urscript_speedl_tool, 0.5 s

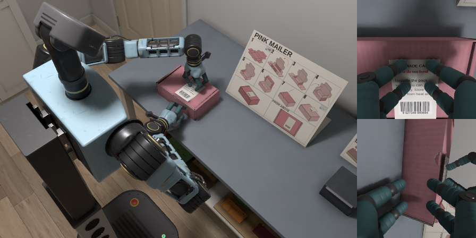R -42 1130 893, 46 42 78, 21 -91 36, 28, tips 18 -22 131, 19 22 131, -19 22 131, -19 -22 131. L 31 1092 1011, 5 100 5, 71 0 -71, 24, tips 19 20 131, 19 -20 131, -19 -16 131, -19 20 131. Base. Camera 1981, -3 80 60, 100 4 0

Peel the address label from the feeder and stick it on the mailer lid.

speedl(in_tool([0.000, 0.000, 0.003, 0.01, -0.01, 0.00]), a=5) # right
rq_move(190) # right
set_thumb([0.000, 0.000, 0.000]) # right
set_index([0.000, 0.000, 0.000]) # right
set_middle([0.000, 0.000, 0.000]) # right
set_ring([0.000, 0.000, 0.000]) # right
speedl(in_tool([-0.062, 0.000, -0.002, 0.00, -0.01, -0.01]), a=5) # left
rq_move(199) # left
set_thumb([0.000, 0.000, 0.000]) # left
set_index([0.000, 0.000, 0.000]) # left
set_middle([0.000, -0.007, 0.000]) # left
set_ring([0.000, 0.000, 0.000]) # left
set_base([0.000, 0.000, 0.000])
